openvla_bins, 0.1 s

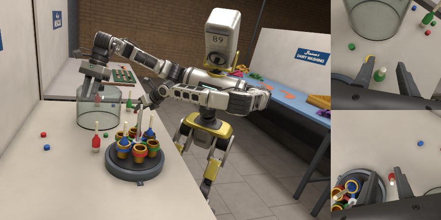R -290 -54 766, -31 95 8, -87 -32 39, 30. L -122 -11 998, -62 37 69, 68 -18 71, 40. Base. Camera 571, 16 -91 -39

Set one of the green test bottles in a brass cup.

128 128 128 128 128 128 70 127 135 131 128 128 128 93 128 128 128
